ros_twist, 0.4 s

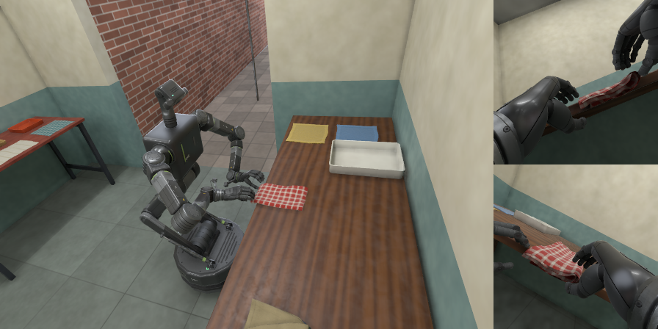R 403 -54 24, 62 33 -71, 72 10 68, 47, tips 15 16 124, 21 77 126, 4 78 125, -13 78 122, -28 80 110. L 412 95 -14, 87 -37 -31, -34 0 -94, 47, tips 15 -16 124, 21 -78 125, 4 -78 125, -13 -78 122, -28 -80 110. Base. Camera 847 -1014 986, -33 75 -58, 94 31 -13

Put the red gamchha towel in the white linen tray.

right_twist: {linear: {x: -0.002, y: -0.001, z: -0.041}, angular: {x: 0.13, y: -0.52, z: -0.03}}
right_gripper: {position: 0.049}
right_thumb: {thumb_x: 0.000, thumb_y: -0.003, thumb_z: 0.000}
right_index: {index_x: 0.000, index_y: 0.000, index_z: 0.000}
right_middle: {middle_x: 0.000, middle_y: 0.000, middle_z: 0.000}
right_ring: {ring_x: 0.000, ring_y: 0.000, ring_z: 0.000}
right_little: {little_x: 0.000, little_y: 0.003, little_z: 0.000}
left_twist: {linear: {x: 0.001, y: -0.014, z: -0.003}, angular: {x: 0.00, y: 0.00, z: 0.00}}
left_gripper: {position: 0.049}
left_thumb: {thumb_x: 0.000, thumb_y: 0.000, thumb_z: 0.000}
left_index: {index_x: 0.000, index_y: 0.000, index_z: 0.000}
left_middle: {middle_x: 0.000, middle_y: 0.000, middle_z: 0.000}
left_ring: {ring_x: 0.000, ring_y: 0.000, ring_z: 0.000}
left_little: {little_x: 0.000, little_y: 0.000, little_z: 0.000}
cmd_vel: {linear: {x: 0.000, y: 0.000}, angular: {z: 0.000}}
